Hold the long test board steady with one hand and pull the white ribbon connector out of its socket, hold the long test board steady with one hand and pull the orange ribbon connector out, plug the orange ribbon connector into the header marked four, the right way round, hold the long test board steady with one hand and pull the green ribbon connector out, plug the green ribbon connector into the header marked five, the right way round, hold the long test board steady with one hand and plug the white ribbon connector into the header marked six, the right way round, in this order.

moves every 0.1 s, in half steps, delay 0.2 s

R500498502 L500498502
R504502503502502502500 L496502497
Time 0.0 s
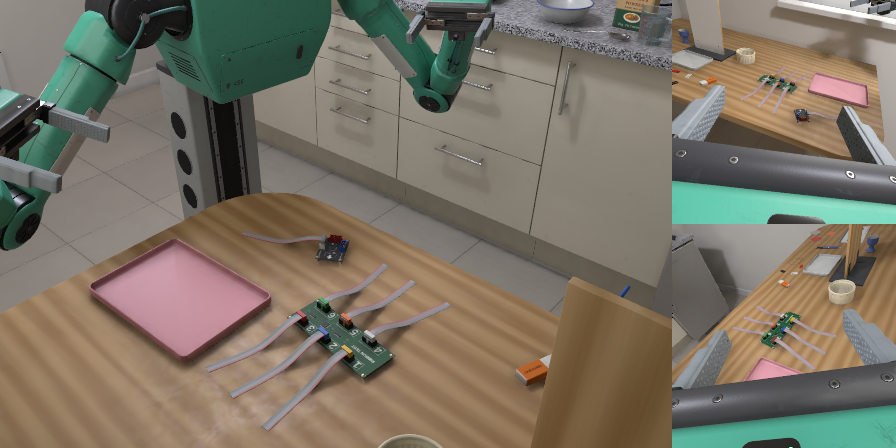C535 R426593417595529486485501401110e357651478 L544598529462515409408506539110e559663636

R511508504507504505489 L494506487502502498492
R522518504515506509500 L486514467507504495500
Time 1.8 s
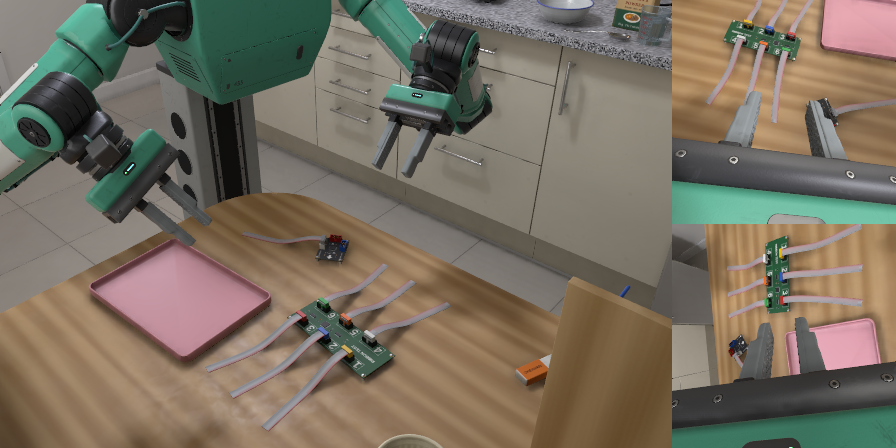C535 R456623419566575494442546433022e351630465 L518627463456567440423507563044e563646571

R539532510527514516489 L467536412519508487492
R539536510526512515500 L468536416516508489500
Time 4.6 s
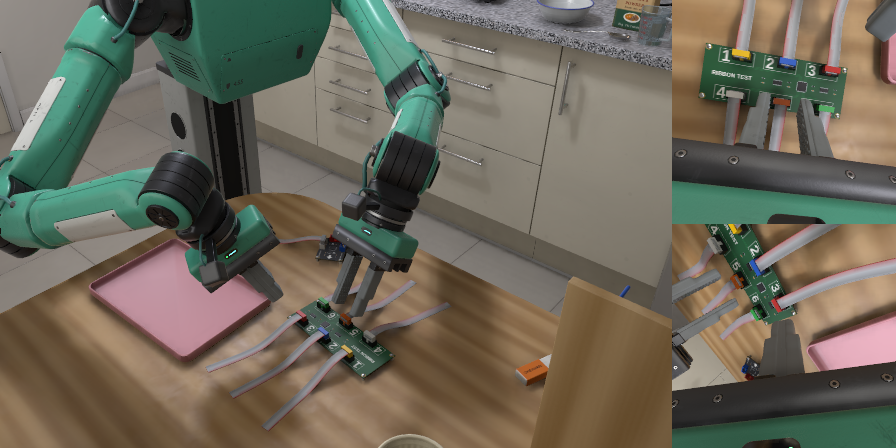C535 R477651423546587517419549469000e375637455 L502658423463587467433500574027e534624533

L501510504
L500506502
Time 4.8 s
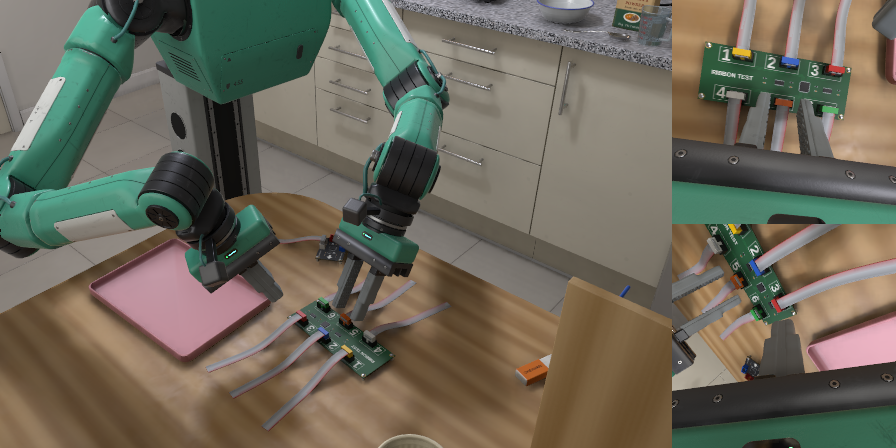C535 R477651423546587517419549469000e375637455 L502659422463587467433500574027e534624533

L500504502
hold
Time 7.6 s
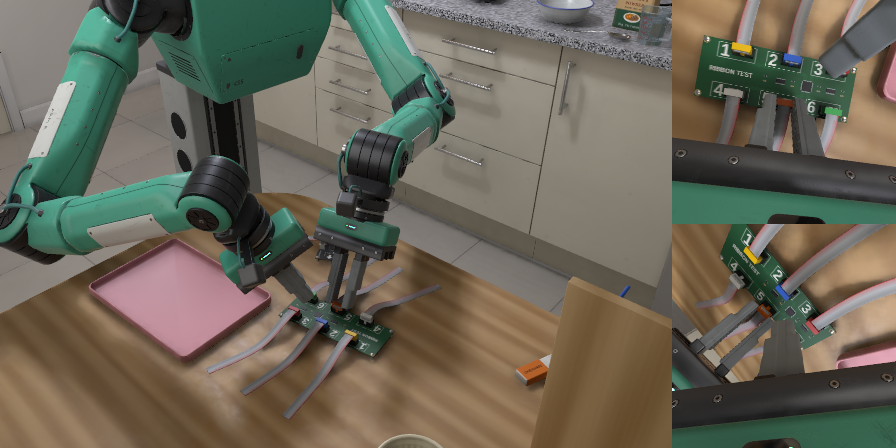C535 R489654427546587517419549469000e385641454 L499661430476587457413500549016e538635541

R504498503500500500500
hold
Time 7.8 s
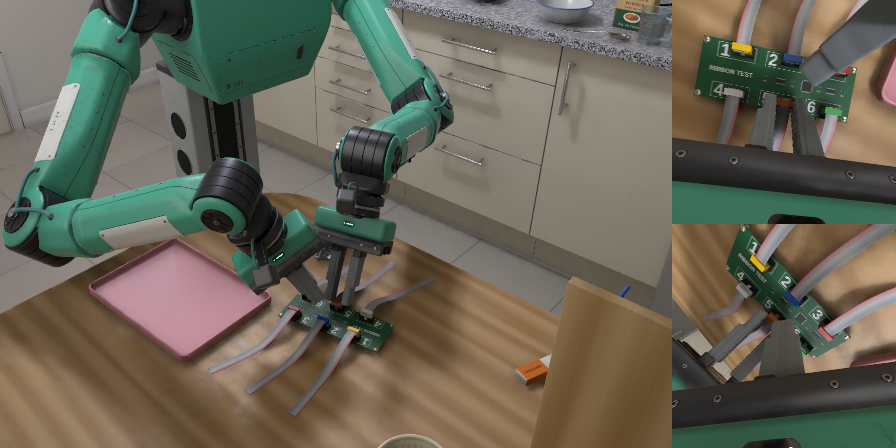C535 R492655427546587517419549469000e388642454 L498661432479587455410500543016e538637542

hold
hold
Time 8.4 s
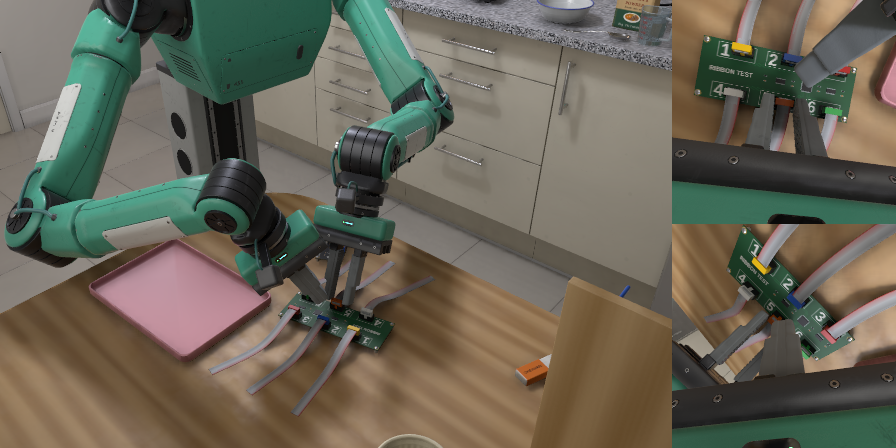C535 R492656428546587517419549469000e388642454 L498662432479587455410500543027e538637542

R496522509 L511474498
R499524506 L522482492500502500500
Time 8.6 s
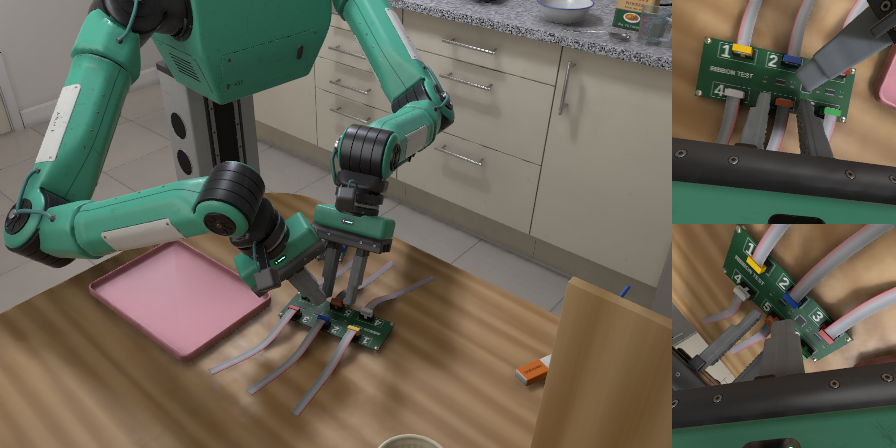C535 R492657428547587516418549470000e387642455 L498660431479587455410500543027e538636542

R502524502 L536492485
R502520502 L543498480500504500500
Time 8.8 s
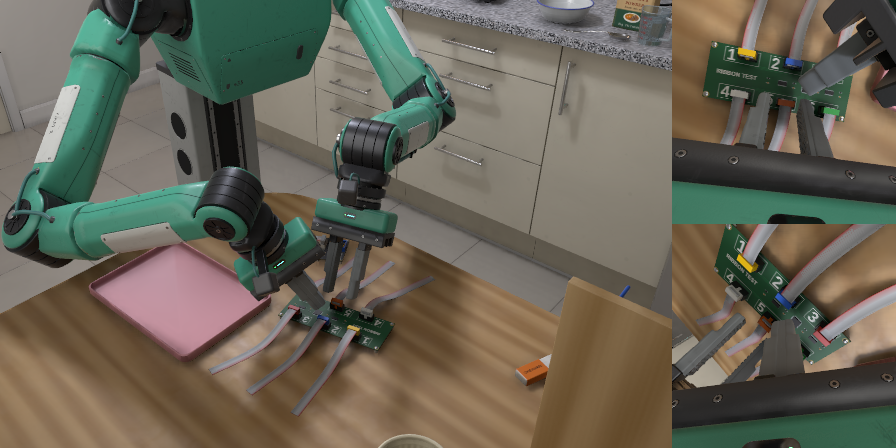C535 R491661429547587516418549471000e385644456 L501658431479587455410500544027e539634541

R500514502 L540504483
R499510504 L529506489500502500500
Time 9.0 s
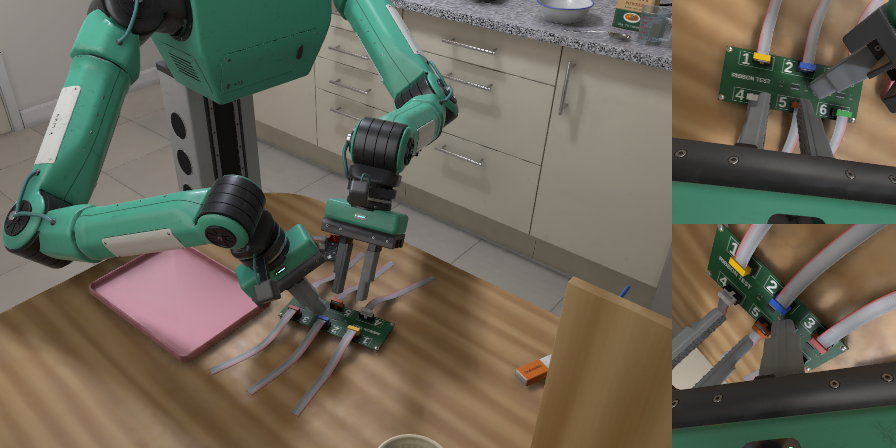C535 R491663429547587516418549471000e385644457 L504658429478587456410500544027e540633541

R499514504e504512509 L517514495
R499520504 L507518497
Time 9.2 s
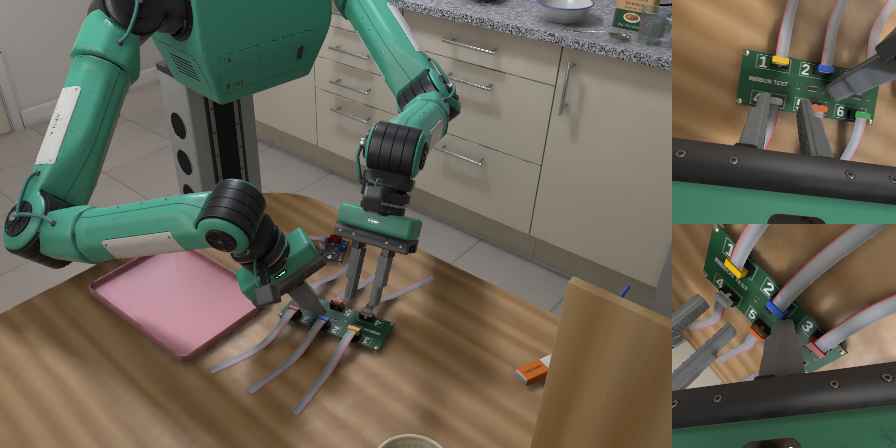C535 R491664429547587516418549471000e385644457 L508658427478587456411500545027e540631540

R500524502 L500516502
R500528502 L498510502
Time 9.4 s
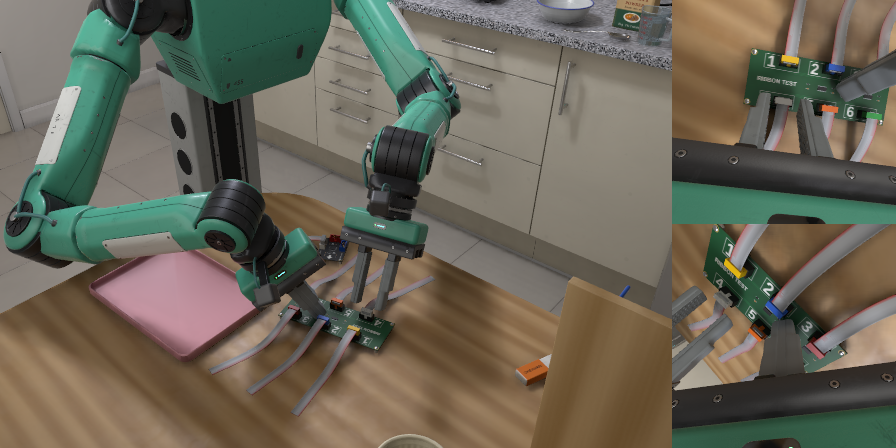C535 R491664429547587516419550470000e385645458 L509660426477587456411500545027e540631540

L500504500
hold
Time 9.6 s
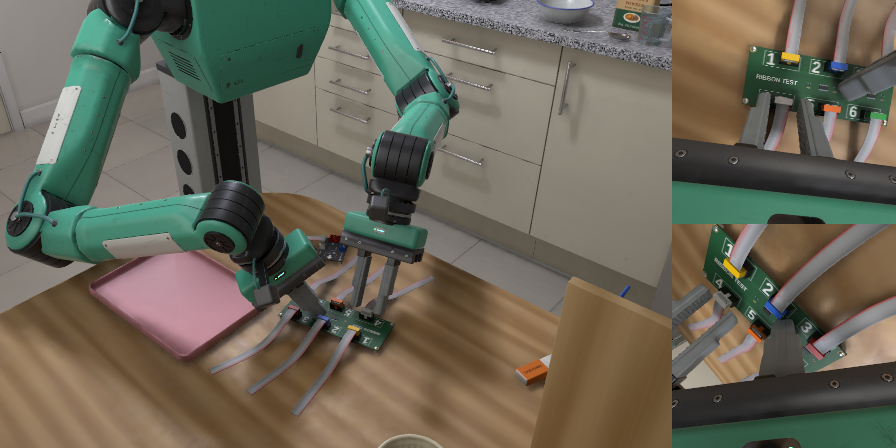C535 R491664429548586516419550470000e385645458 L509661427478587456411500545027e540631540

hold
hold
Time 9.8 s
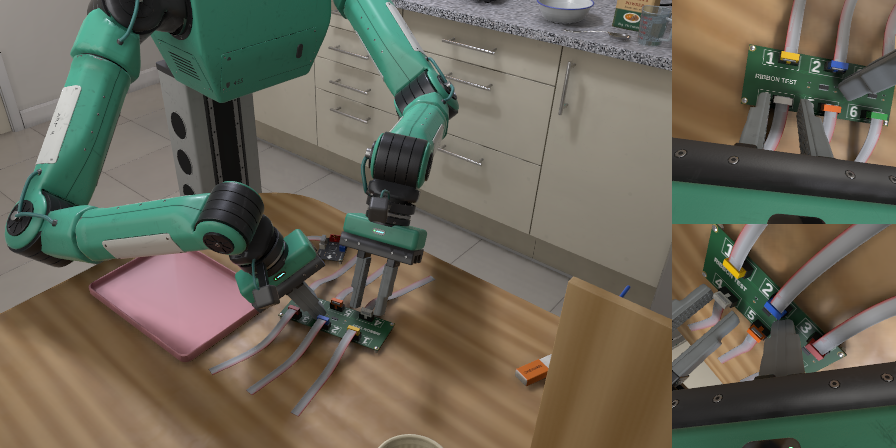C535 R491664429548586516419551470000e385645458 L509662427478587456411500545027e540632540

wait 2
L502500498
L503500496
L500500498
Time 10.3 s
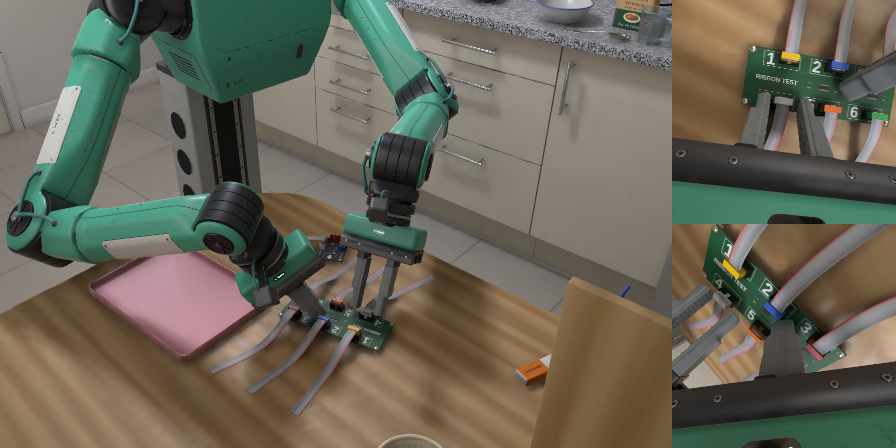C535 R491664429548586516419551470000e385646458 L509662426478587456411500545027e540631540

hold
hold
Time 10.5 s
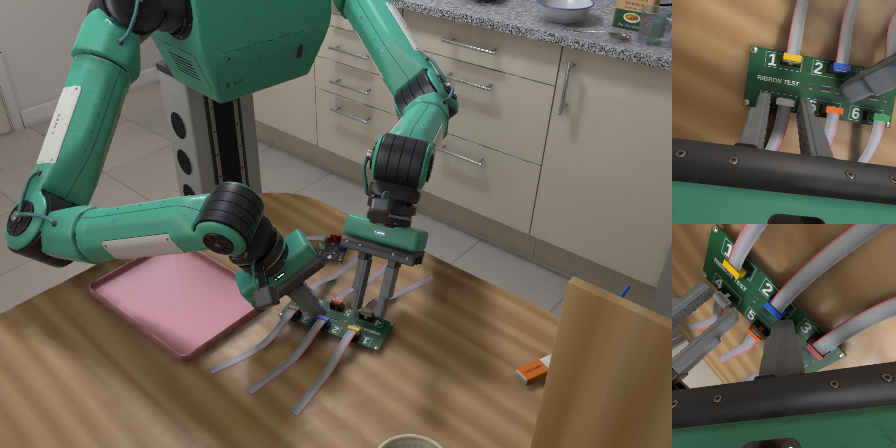C535 R491664429548586516419551470000e385646458 L509662426478587456411500545027e540631540

hold
L502498502500500500473
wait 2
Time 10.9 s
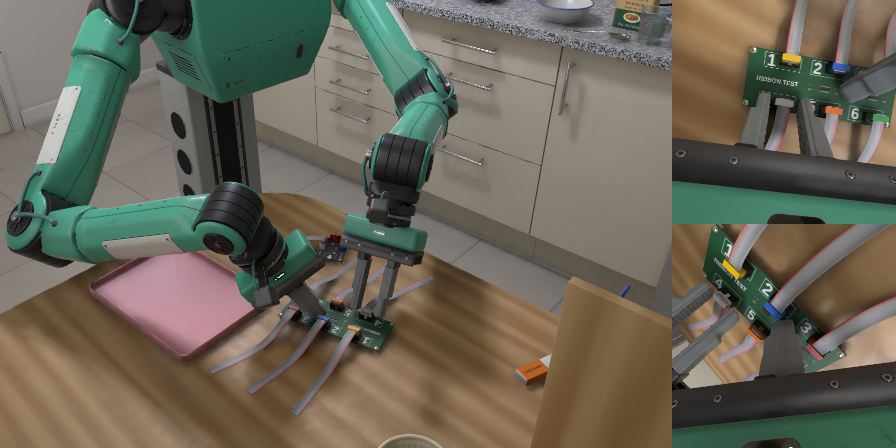C535 R491664429548586516419551470000e385646458 L509662426478587456411500545027e539631539

hold
hold
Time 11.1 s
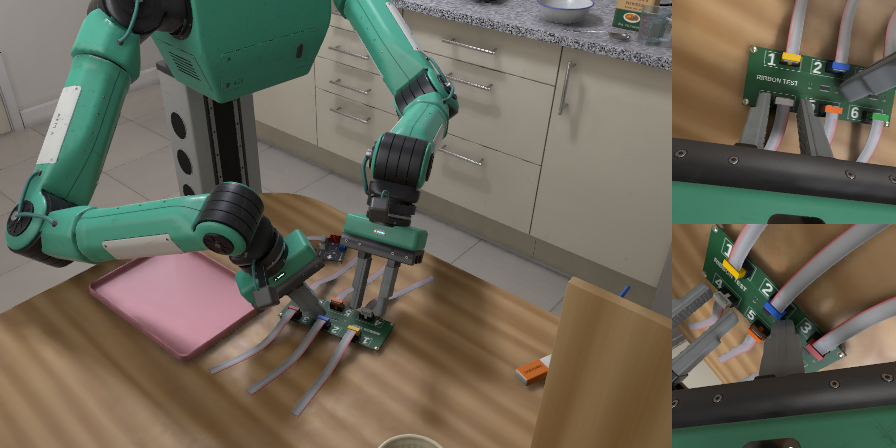C535 R491664429548586516419551470000e385646458 L509662426478587456411500545027e540631540

hold
hold
hold
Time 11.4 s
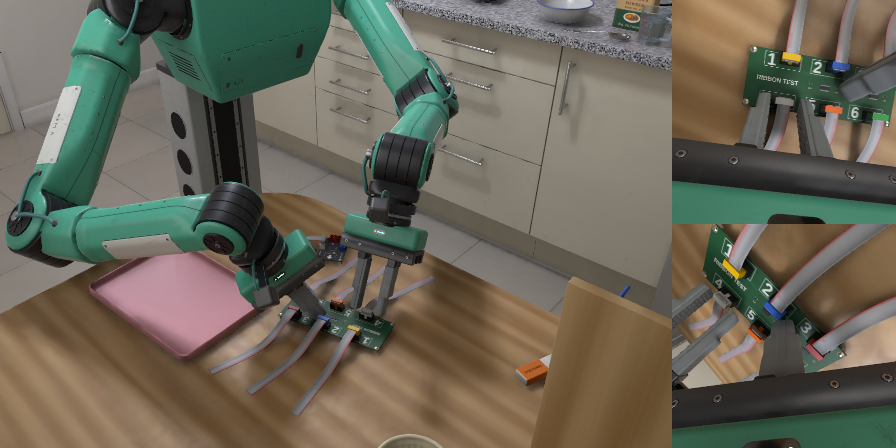C535 R491664429548586516419551470000e385646458 L509662426478587456411500545016e540631540

hold
L500498500
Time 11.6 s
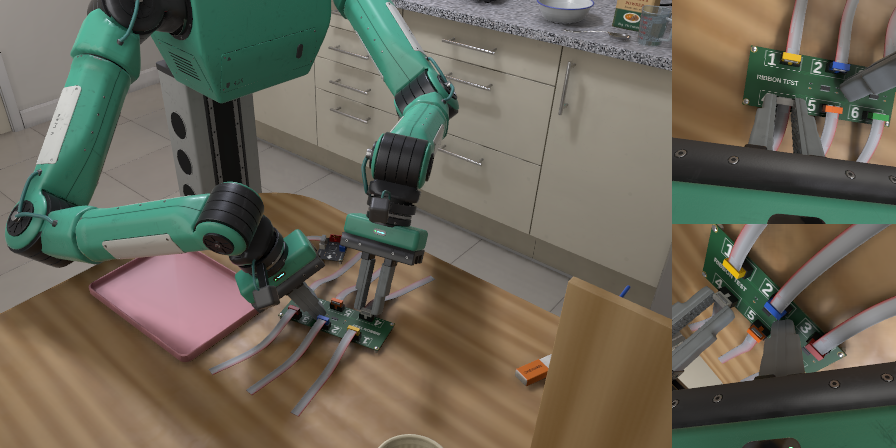C535 R491664429548586516419551470000e385646458 L509662426478587456411500545016e540631540

L500494500
L500490500
L500486500
R499526504 L500482500
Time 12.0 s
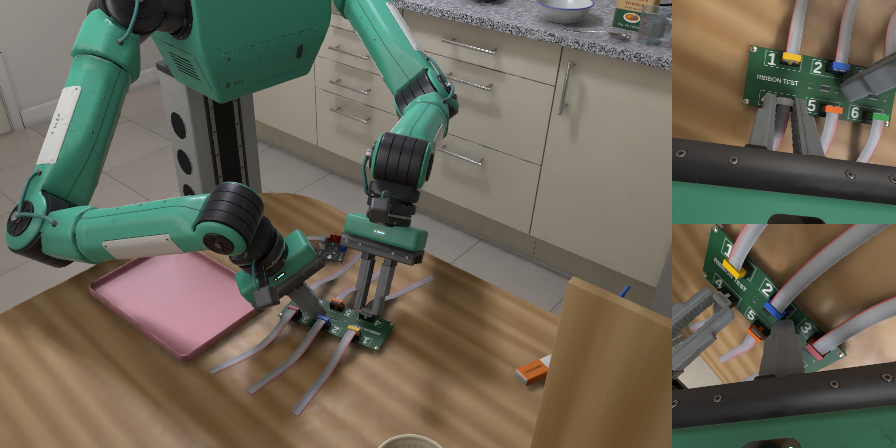C535 R491664429548586516419551471000e385646458 L509662426478587457411500545016e540631539

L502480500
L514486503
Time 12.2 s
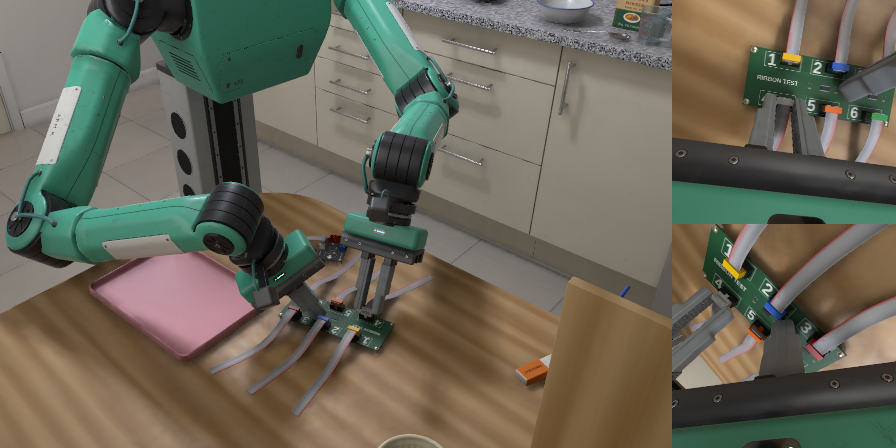C535 R491664429548586516419551471000e385646458 L509661426478587457411500545016e540631539

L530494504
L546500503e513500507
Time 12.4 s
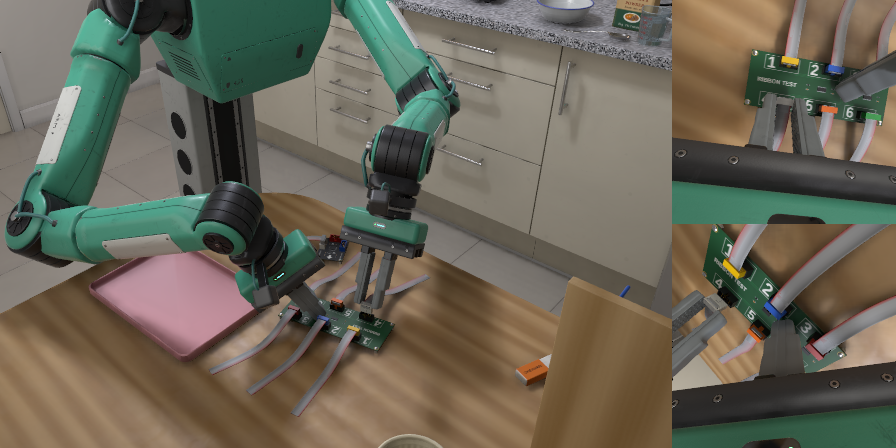C535 R491664429548586516419551471000e385646458 L510658426478587456411500545016e541630539

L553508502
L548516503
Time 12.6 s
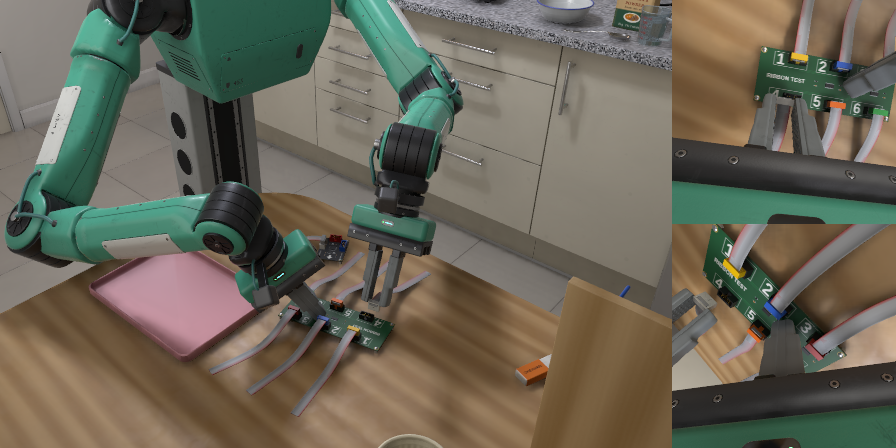C535 R491664429548586516419551471000e385646458 L513658426478587456411500545016e542630540

L538518503
R499526504 L520520502
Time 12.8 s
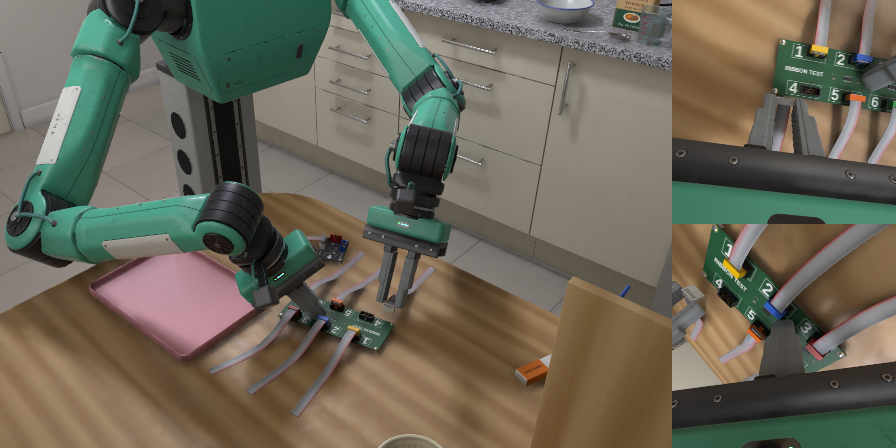C535 R491664429548586516419551471000e385646458 L519659427478587456411500545016e543630541

L508520502
L500516500
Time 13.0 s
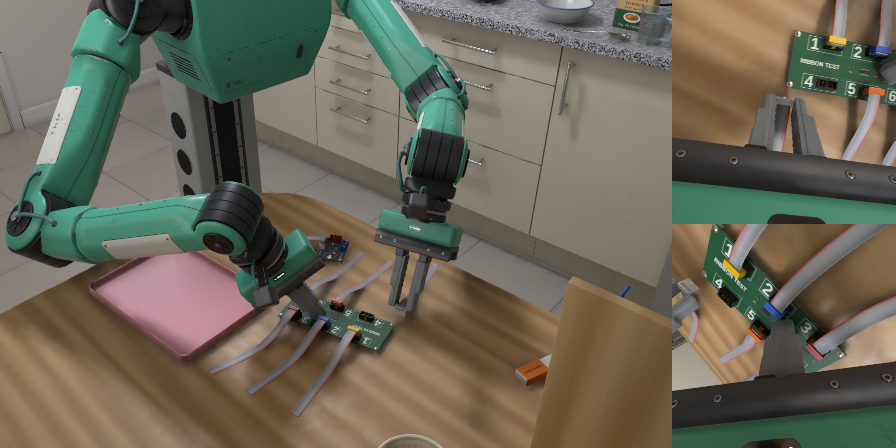C535 R491664429548586516419551471000e385646458 L522661427478587456411500546016e545630542

L500510500
L500506500
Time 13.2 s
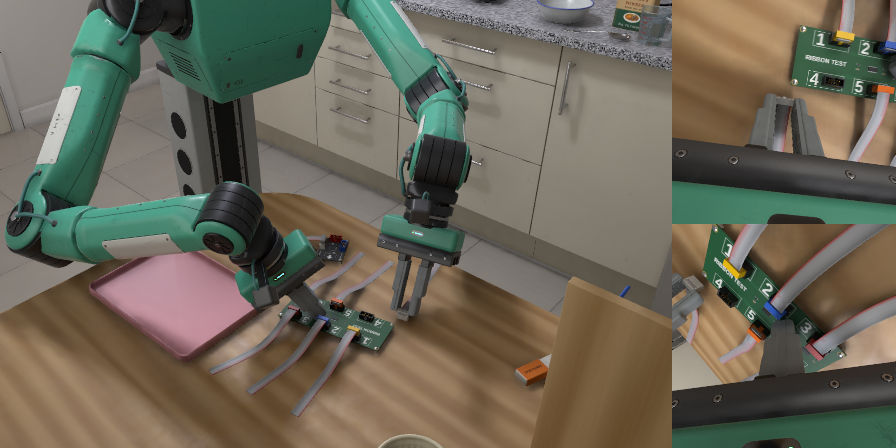C535 R491664429548586516419551471000e385646458 L522664427478587456411500545016e544631542

hold
hold
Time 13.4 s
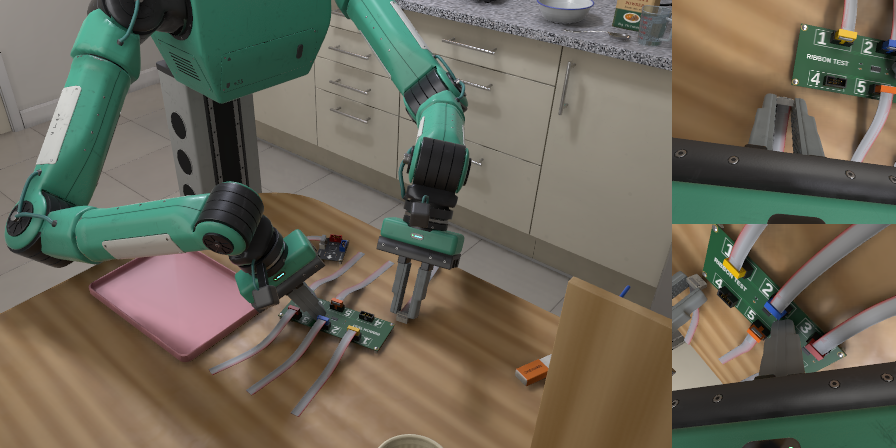C535 R491664429548586516419551471000e385646458 L522664427478587456411500545016e544631542

L500502502500500500511
hold
hold
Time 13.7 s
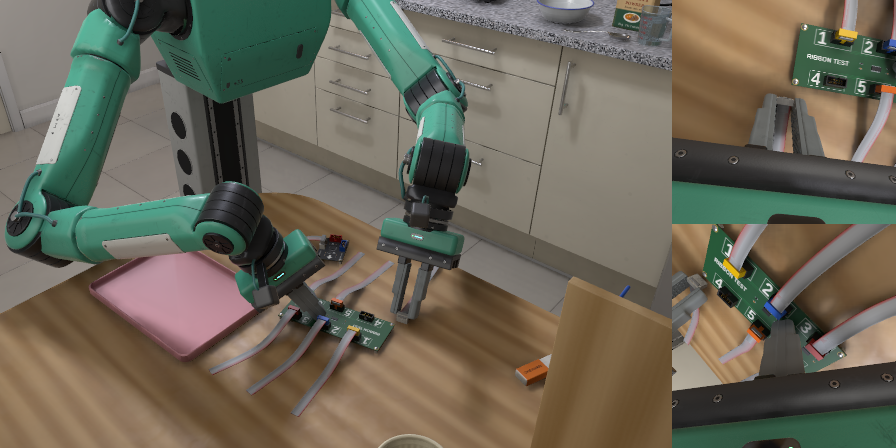C535 R491664429548586516419551470000e385646458 L522664427478587456411500545016e544631542

hold
L502490500
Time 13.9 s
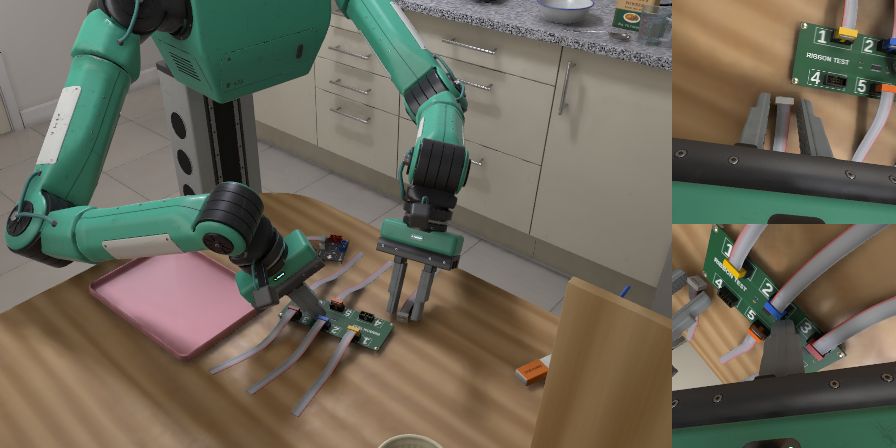C535 R491664429548586516419551471000e385646458 L522665427478587456411500545027e544632542

L502478500
L496472501
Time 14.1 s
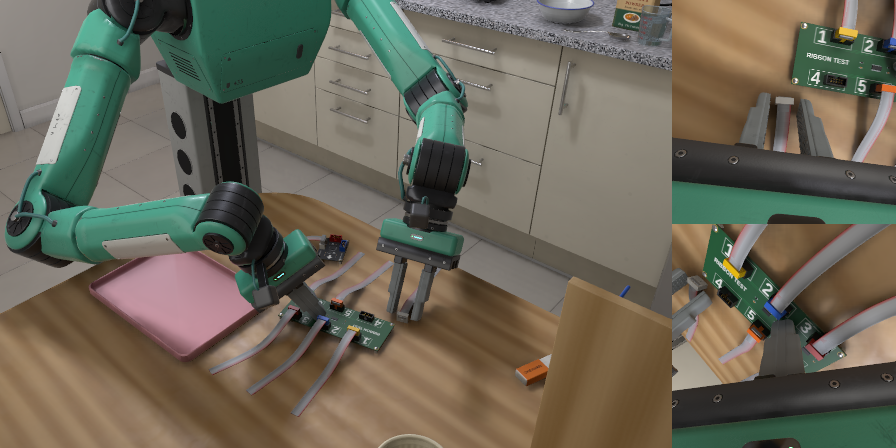C535 R491664429548586516419551471000e385646458 L522664427478587456411500545027e544631542

L485472503
L472476507
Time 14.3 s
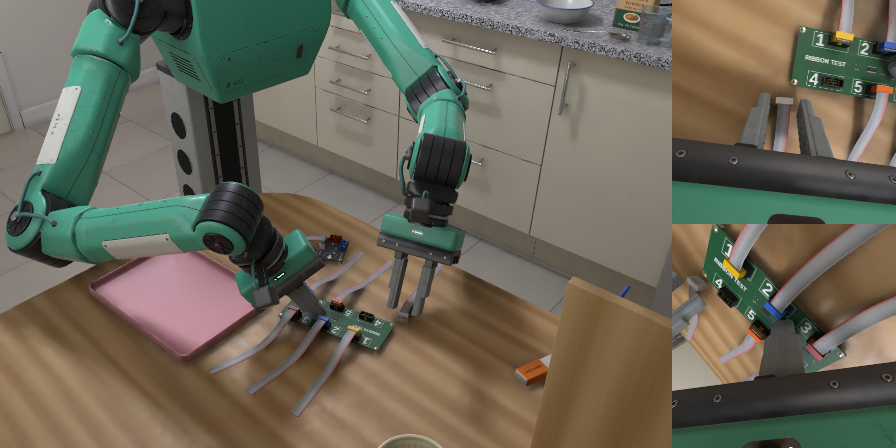C535 R491664429548586516419551470000e385646458 L522661427478587456411500545027e545630542

L457478510
L445484511
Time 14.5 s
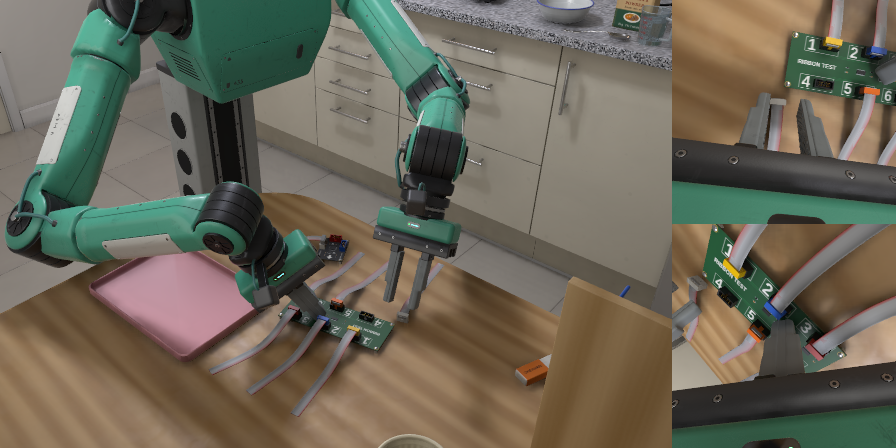C535 R491664429548586516419551470000e385646458 L519658428478587456411500545027e545630542

L436488512e479512494
L438496512e476516495
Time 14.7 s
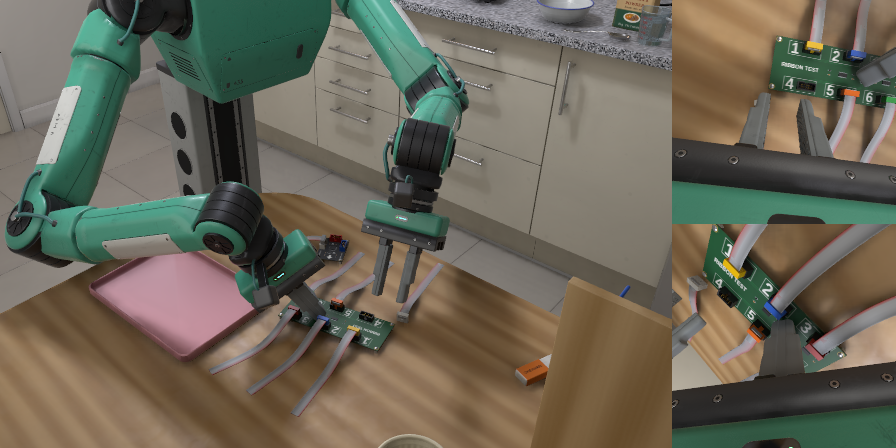C535 R491664429548586516419551470000e385646458 L513656429478587456411500545027e544630541

L440502513
L453508511
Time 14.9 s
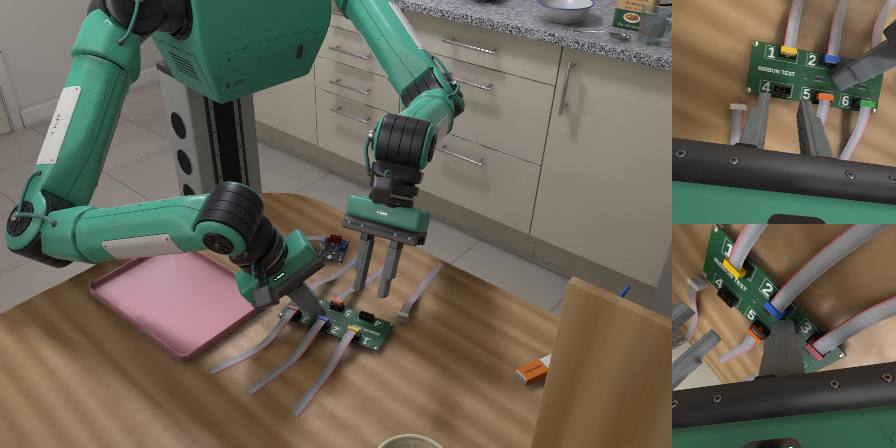C535 R491664429548586516419551470000e385646458 L507656430478587456411500545027e541632541

L466512507
L479518504
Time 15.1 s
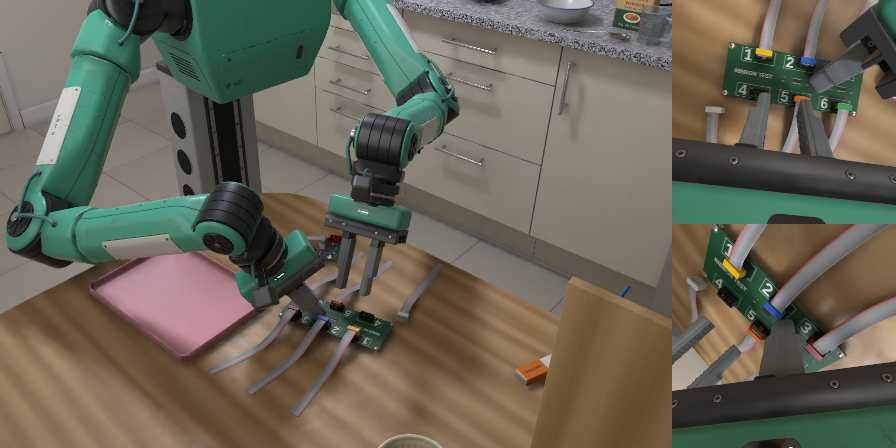C535 R491664429548586516419551470000e385646458 L501657431478587456411500545027e540633541

L491522502
L500520502
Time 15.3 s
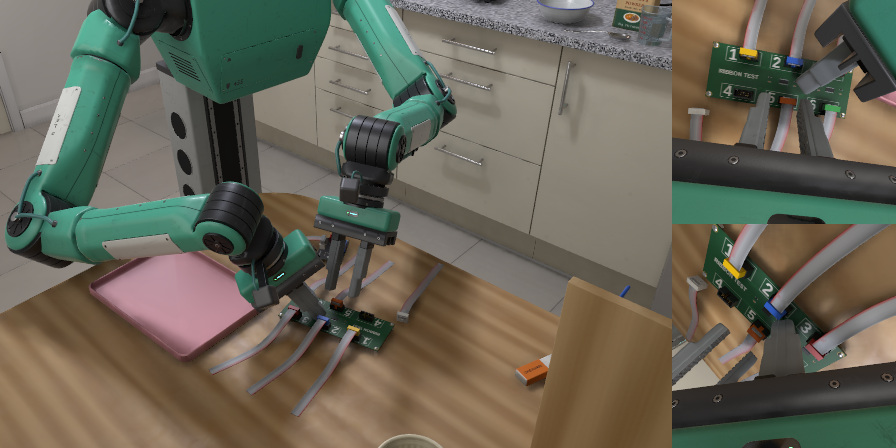C535 R491664429548586516419551470000e385646458 L499658432478587456411500545027e539635541

L502514500
hold
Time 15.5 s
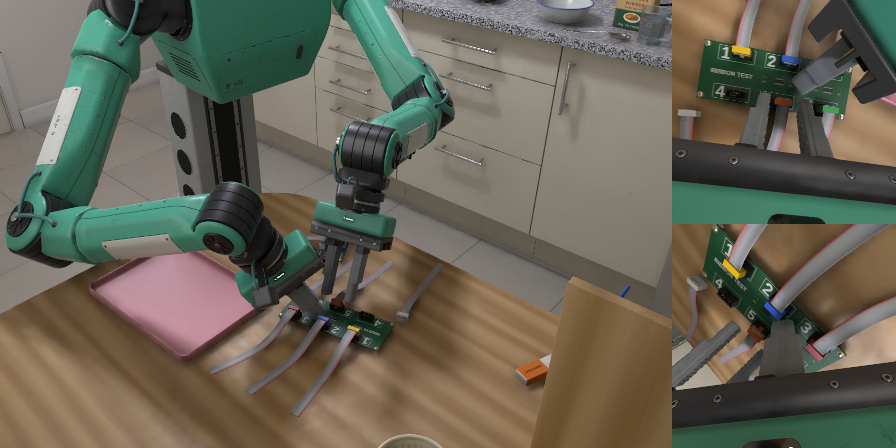C535 R491664429548586516419551470000e385646458 L498660432478587456411500545027e538635541

L500502500
hold
